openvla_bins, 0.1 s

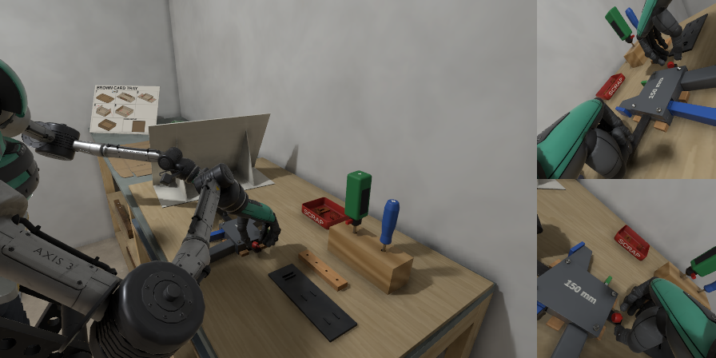R -31 153 775, 0 91 41, 84 -22 49, 23, tips 16 28 124, 21 66 125, 4 67 125, -13 67 121, -27 68 110. L -134 100 936, 26 89 36, -96 20 19, 0, tips 21 -44 80, 17 -50 125, 7 -43 74, -10 -40 66, -23 -38 59. Base. Camera 508, 0 -92 -40

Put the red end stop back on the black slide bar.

128 127 128 128 128 128 63 128 128 128 128 128 128 128 128 128 128 128 128 128 128 128 128 128 128 128 128 128 0 128 128 128 128 128 128 128 128 128 128 128 128 128 128 128 128 128 128
